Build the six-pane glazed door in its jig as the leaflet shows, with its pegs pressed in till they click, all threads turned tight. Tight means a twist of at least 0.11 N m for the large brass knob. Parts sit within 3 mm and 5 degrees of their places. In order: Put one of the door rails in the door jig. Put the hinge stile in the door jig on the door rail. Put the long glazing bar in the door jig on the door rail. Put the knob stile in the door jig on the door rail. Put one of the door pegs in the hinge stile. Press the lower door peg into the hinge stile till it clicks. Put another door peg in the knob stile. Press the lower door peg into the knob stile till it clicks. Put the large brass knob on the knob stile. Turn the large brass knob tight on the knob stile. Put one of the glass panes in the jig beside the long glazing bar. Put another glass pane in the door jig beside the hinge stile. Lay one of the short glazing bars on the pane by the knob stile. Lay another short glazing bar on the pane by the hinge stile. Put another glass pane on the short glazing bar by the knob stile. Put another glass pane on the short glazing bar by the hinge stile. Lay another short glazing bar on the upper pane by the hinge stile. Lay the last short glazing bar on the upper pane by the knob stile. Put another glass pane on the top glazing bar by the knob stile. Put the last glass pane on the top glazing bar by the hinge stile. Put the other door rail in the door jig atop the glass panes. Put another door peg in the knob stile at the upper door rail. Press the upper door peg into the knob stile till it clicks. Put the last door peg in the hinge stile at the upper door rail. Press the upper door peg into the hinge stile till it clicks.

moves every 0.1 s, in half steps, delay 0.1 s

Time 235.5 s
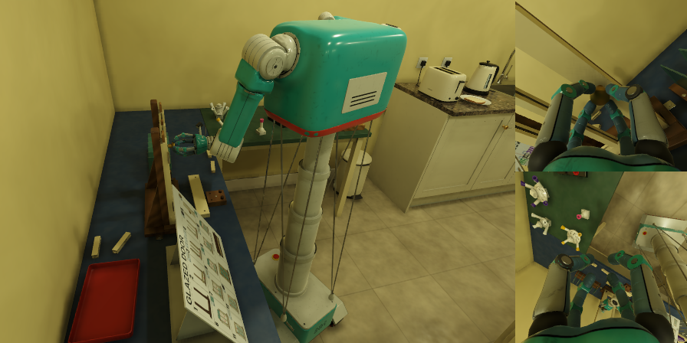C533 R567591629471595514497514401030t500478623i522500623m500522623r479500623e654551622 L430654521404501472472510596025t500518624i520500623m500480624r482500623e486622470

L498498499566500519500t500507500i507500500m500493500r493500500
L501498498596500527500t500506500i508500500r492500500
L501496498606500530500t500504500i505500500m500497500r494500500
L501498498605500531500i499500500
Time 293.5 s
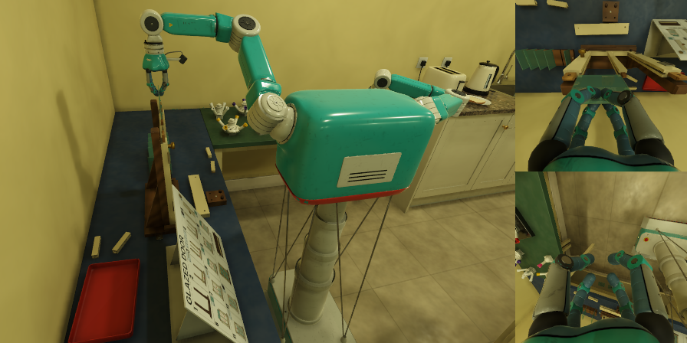C533 R631636586478595524459514410030t500478623i522500623m500522623r479500623e708598546 L426593502502600499589498454005t500508624i509500623m500490623r490500624e495545520

Li492503496m499507497r511503494
Li492503496m499507497r511503494
Li492503496m499507497r511503494
Li492503496m499508496r511503494
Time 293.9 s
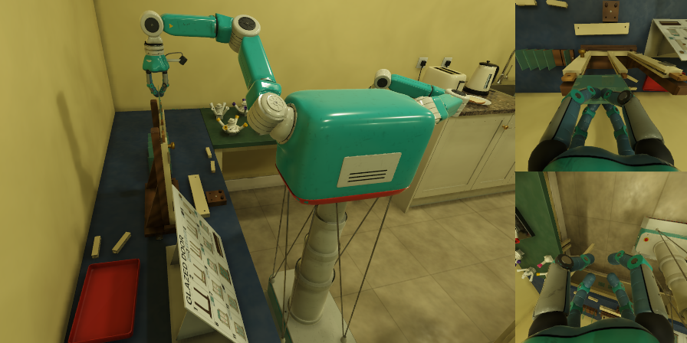C533 R631636586478595524459514410030t500478623i522500623m500522623r479500623e708598546 L426593502501600499589498453005t500508624i509500623m500489623r490500624e495545520

Li492503496m499508496r511503494
Li492503496m499507496r511503494
L501498498i492503496m499507497r511503494
L503502497i492503496m499507497r511503494
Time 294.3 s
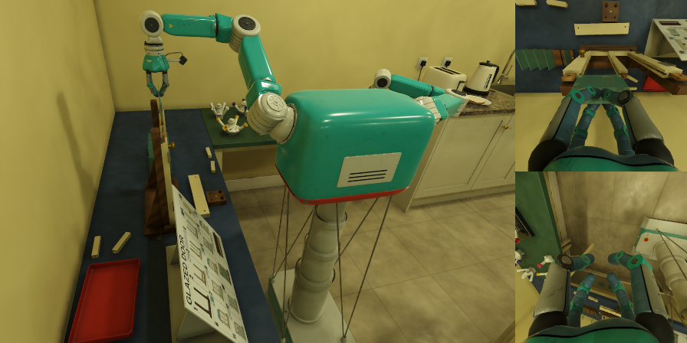C533 R631636586478595524459514410030t500478623i522500623m500522623r479500623e708598546 L426593502501600499588498453004t500508624i509500623m500490623r490500624e495545520

L503506497i492503496m499507497r511503494
L501506498i492503496m499508496r511503494e502498499
L501506498i492503496m499507496r511503494
Li492503496m499507496r511503494
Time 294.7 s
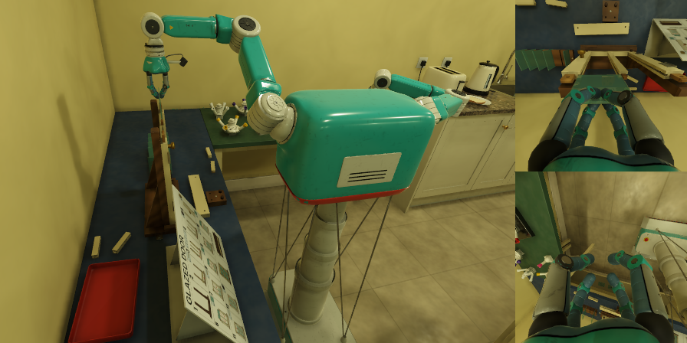C533 R631636586478595524459513410030t500478623i522500623m500522623r479500623e708598546 L426595502501600499588498453005t500508624i509500623m500490623r490500624e496545520

Li492503496m499507497r511503494
Li492503496m499507497r511503494
Li492503496m499507497r511503494
L501502498i492503496m499507496r511503494
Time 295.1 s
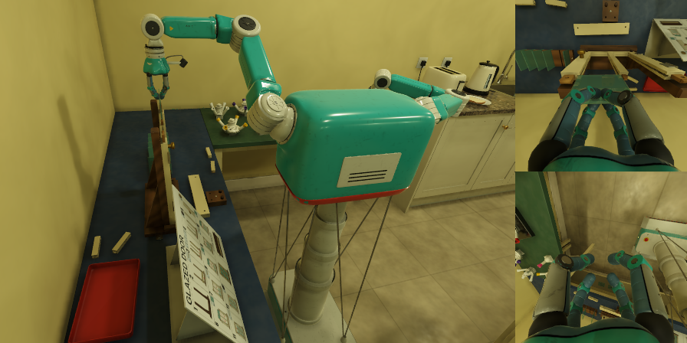C533 R631636586478595524459514410030t500478623i522500623m500522623r479500623e708598546 L426596502501600499588498453005t500508624i509500623m500490623r490500624e496545520

L501516498i492503496m499507496r511503494
L500536500498502499500i492503496m499507496r511503494
L500556500i492503496m499507497r511503494
L500568500i492503496m499507497r511503494
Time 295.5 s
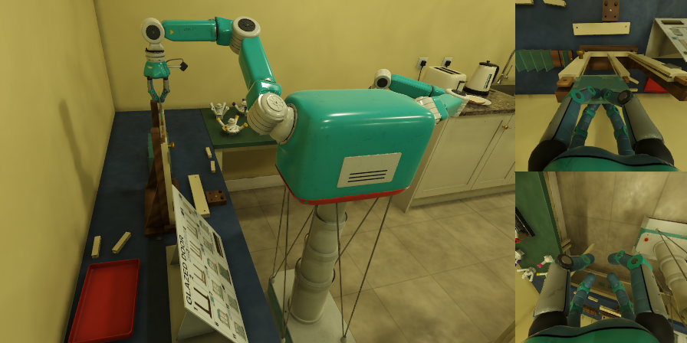C533 R631636586478595524459514410030t500478623i522500623m500522623r479500623e708598546 L426600502502600498588498453005t500508624i509500623m500490623r490500624e495547522

L501572498499500502500i492503496m499507497r511503494
L501574498499500504500i492503496m499507497r511503494e500532516
L502574499498500508500i492503496m499507496r511503494e503534518
L502574499497500510500i492503496m499507496r511503494e507542521
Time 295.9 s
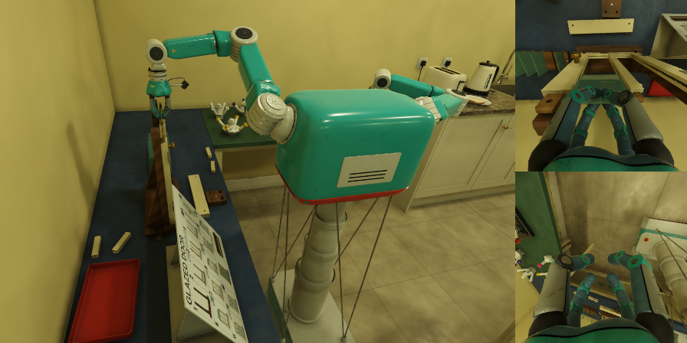C533 R631636586478595524459514410030t500478623i522500623m500522623r479500623e708598546 L426616502500600497588498453005t500508624i509500623m500489623r490500624e495554525

L502574499497500512500i492503496m499507496r511503494e509542519
L500574500497500512500i492503496m499507497r511503494
L501574498497500512500i492503496m499507497r511503494
L502574499497500512500i492503496m499507497r511503494
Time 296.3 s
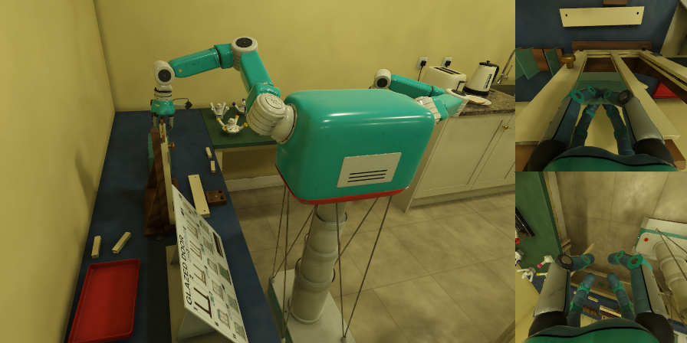C533 R631636586478595524459514410030t500478623i522500623m500522623r479500623e708598546 L426635502492599494588505453005t500508624i509500623m500489623r490500624e497566531

L502574499497500512500i492503496m499508496r511503494
L501574498497500510500i492503496m499508496r511503494
L501574498498500508500i492503496m499508496r511503494e502546509
L501572498498500506500i492503496m499508496r512503494e496542505
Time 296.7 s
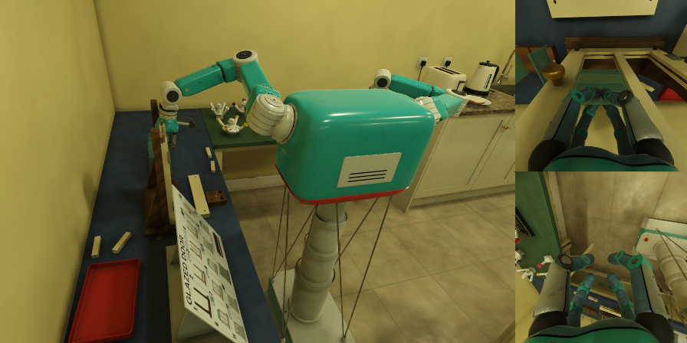C533 R631636586478595524459514410030t500478623i522500623m500522623r479500623e708598546 L426649502485598492588510453005t500508624i509500623m500489624r490500624e498575533

L502570499i492503496m499508496r512503494
L502560499i492503496m499508496r512503494
L502544501i492503496m499508496r512503494e503550503
L500530500i492503496m499508496r512503494e508552502
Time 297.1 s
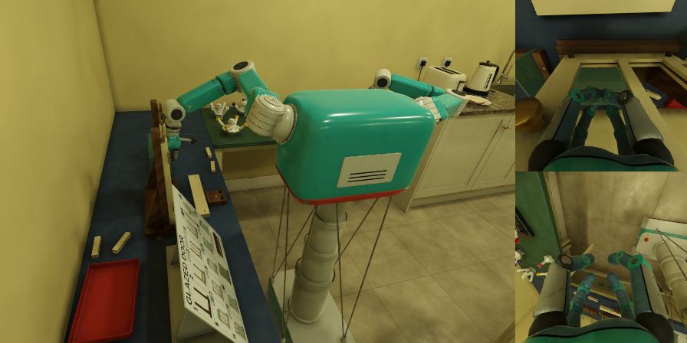C533 R631636586478595524459514410030t500478623i522500623m500522623r479500623e708598546 L426666502482598491588511453005t500508624i509500623m500489624r490500624e497587534

L501522498i493503496m498508496r512503494e506534502
L501514498i493503496m498508496r512503493e500514500
Li493503496m498508496r512503493
Li493503496m498508496r512503493
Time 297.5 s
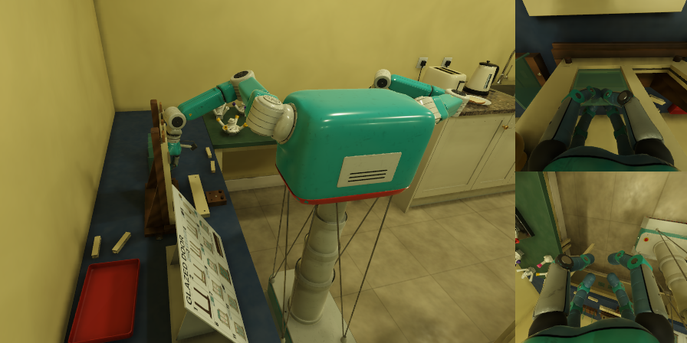C533 R631636586478595524459513410030t500478623i522500623m500522623r479500623e708598546 L426670502482598491587512453004t500508624i509500623m500489624r490500624e498591534

L501500498i493503496m498508496r512503494
Li493503497m498508496r512503494
Lt500496498i496502498m499505498r507502497
Lt500499500i499500500m500501500r501500500
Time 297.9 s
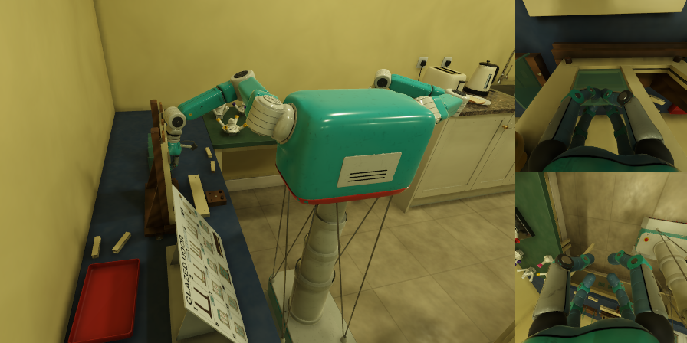C533 R631636586478595524459514410030t500478623i522500623m500522623r479500623e708597546 L426670502482598491588512453004t500508624i509500623m500489624r490500624e498591534

Lt500501500i501500500m500499500r499500500
Lt500503500i503500500m500497500r498500500
L501502498t500504499i504500499m500496499r497500499
Lt500508500i507500500m500494500r494500499
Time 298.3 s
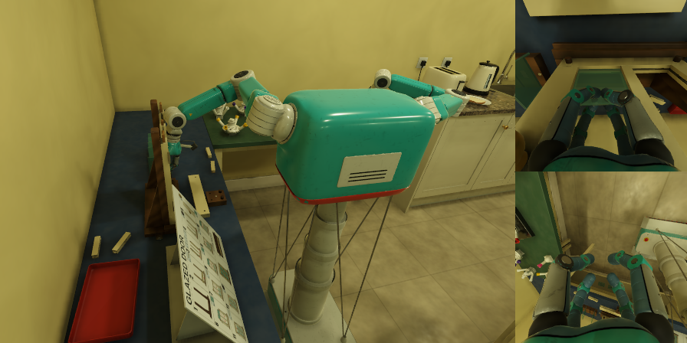C533 R631636586478595524459514410030t500478623i522500623m500522623r479500623e708598546 L426670502482598491588512453009t500510624i510500623m500487624r488500625e498591534

Lt500509499i508500500m500493499r493500498
Lt500505500i505500501m500497500r496500499
hold
Lt500499500m500501500
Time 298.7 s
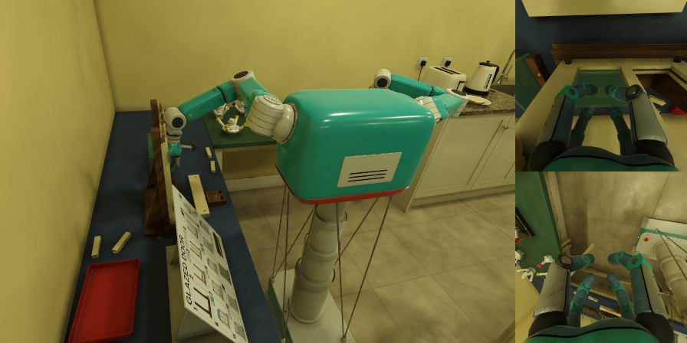C533 R631636586478595524459514410030t500478623i522500623m500522623r479500623e708598546 L426671502482598491588512453022t500518623i517500623m500482623r483500623e498592534

L500490500r501500500
L504476501i499500500m500501500
L512466503
L521460506
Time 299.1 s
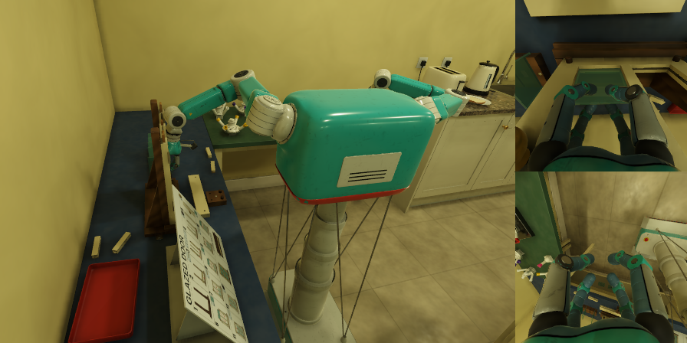C533 R631636586478595524459514410030t500478623i522500623m500522623r479500623e708597546 L427668502482598491587512453020t500517623i517500623m500483623r483500623e499589535

L535460510
L550460514
L554462515
L544472512e546468500
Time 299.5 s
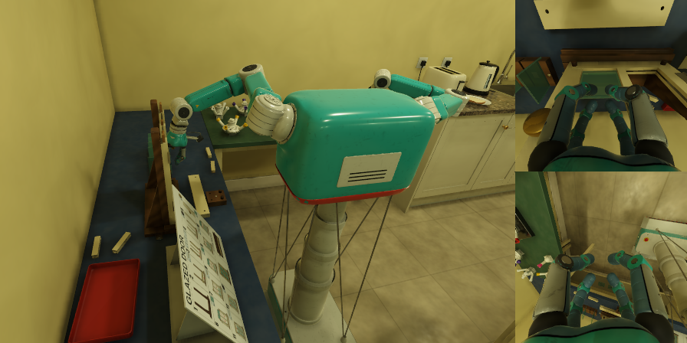C533 R631636586479595524459514410030t500478623i522500623m500522623r479500623e708597546 L435660505482598491587512453020t500517623i517500623m500483623r483500623e510583536

Re500498500 L529482508500500500500e527468499
L514490502e515482500
Le502492499
Re500504500
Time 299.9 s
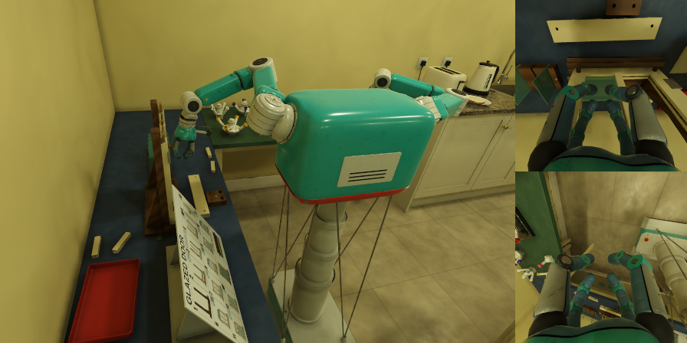C533 R631636586478595524459514410030t500478623i522500623m500522623r479500623e708597546 L441656507481598491587512453020t500517623i517500623m500483623r483500623e514579536

hold
hold
hold
hold
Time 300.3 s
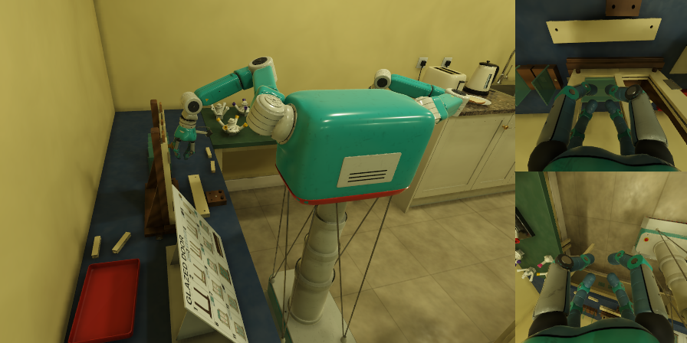C533 R631636586478595524459514410030t500478623i522500623m500522623r479500623e708597546 L441657506482598491587512453020t500517623i517500623m500483623r483500623e514578536

L503492497503498497500t500502500i503500500m500498500r497500501
L506484493507496491500t500503500m500497500
L509474490512490487500r497500500
L513464489516486481500
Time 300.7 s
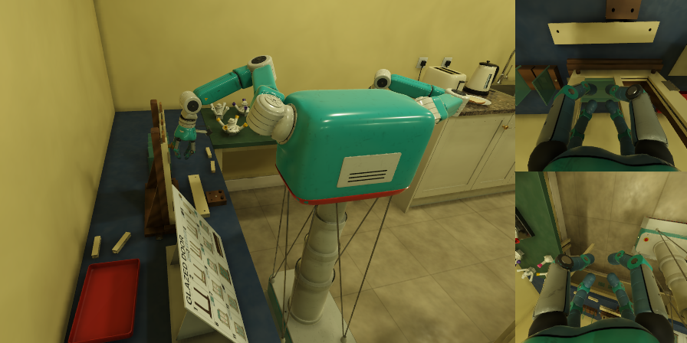C533 R631636586478595524459514410030t500478623i522500623m500522623r479500623e708597546 L442655506486599494589510455024t500519623i519500623m500481623r481500623e511575535

L521452493517482478500
L524442504517478476500
L520444526515474477500
L511454551510470480500
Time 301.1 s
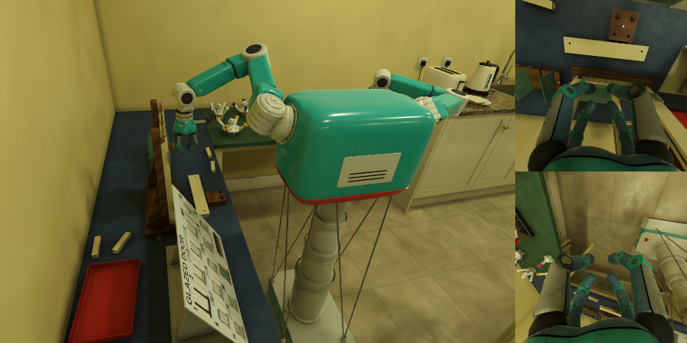C533 R631636586478595524459514410030t500478623i522500623m500522623r479500623e708597546 L446646506500600504595501467026t500520623i519500623m500480623r480500623e507566532

L499474579504468487500
L487492598500466494500
L479508604496466499500
L477516599495466505500e503538511
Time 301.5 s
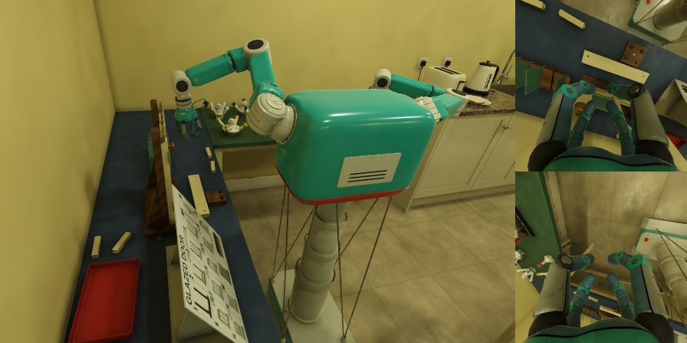C533 R631636586478595524459514410030t500478623i522500623m500522623r479500623e708597546 L446640522509599509599492490026t500520623i519500623m500480623r480500623e508564532

L476520585491466510500e507538510
L479518569490468514500e512540510
L484512550489470516500e514536508
L490506528491474516500
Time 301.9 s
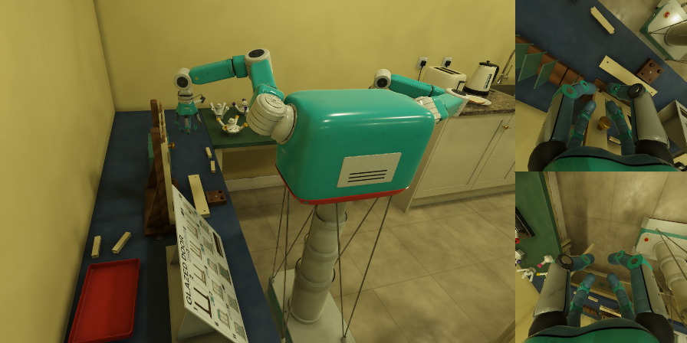C533 R631636586478595524459514410030t500478623i522500623m500522623r479500623e708597546 L440645541502600504599498515026t500520623i519500623m500480623r480500623e510573534

L494502513492482514500
L497498503495488511500
hold
L501498498
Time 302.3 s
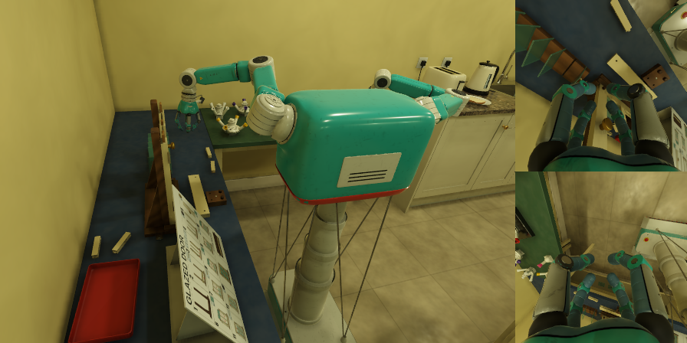C533 R631636586478595524459514410030t500478623i522500623m500522623r479500623e708597546 L439646545492600497595509529026t500520623i519500623m500480623r480500623e513578535

hold
hold
Le494488498
Le490460493
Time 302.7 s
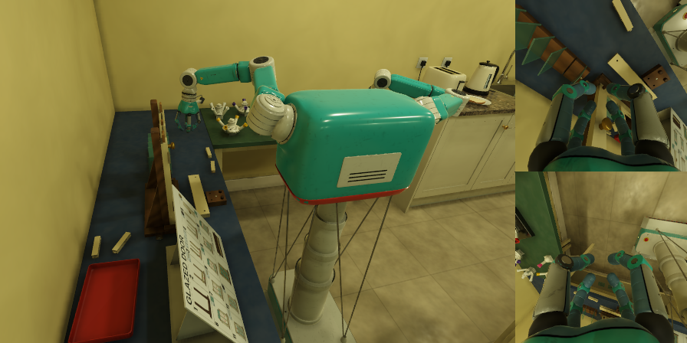C533 R631636586478595524459514410030t500478623i522500623m500522623r479500623e708597546 L438646545491600497595510530026t500520623i519500623m500480623r480500623e514578535

L499496498e480444488
Le477442485
Le476444483
L501496498e474450482
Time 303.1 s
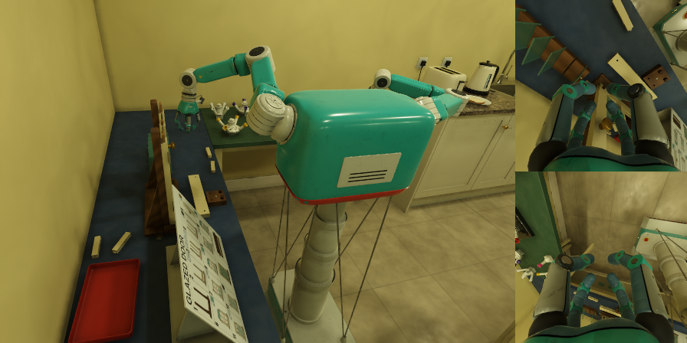C533 R631636586478595524459513410030t500478623i522500623m500522623r479500623e708597546 L438646545491600497595509529026t500520623i519500623m500480623r480500623e510568533

Le479464486
hold
hold
hold
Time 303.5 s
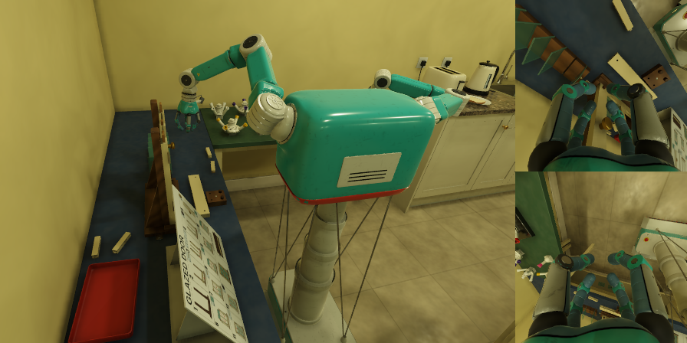C533 R631636586478595524459514410030t500478623i522500623m500522623r479500623e708597546 L439646545491600497595509529026t500520623i519500623m500480623r480500623e506560530

B506500500
B519500500
B534500500
L497502510 B545500500
